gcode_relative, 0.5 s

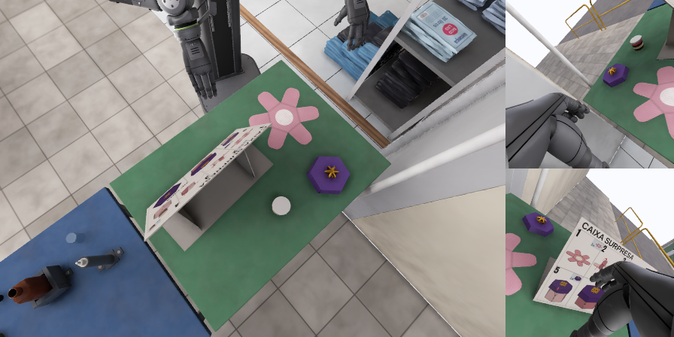R 531 -202 1058, 0 0 -100, 100 0 0, 81, tips 13 -10 103, 18 89 104, 3 90 105, -11 90 102, -24 88 86. L 517 239 1049, 0 0 -100, -100 0 0, 81, tips 13 10 103, 18 -89 104, 3 -90 105, -11 -90 102, -24 -88 86. Base. Camera 981 -255 1652, -26 12 -96, 36 93 2

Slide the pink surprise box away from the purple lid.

T1 G91 G1 X0.2 Y0.1 Z-0.1
T2 G91 G1 X0.2 Y0.1 Z-0.1
M100 (base) 4.1 75.4 -5.1
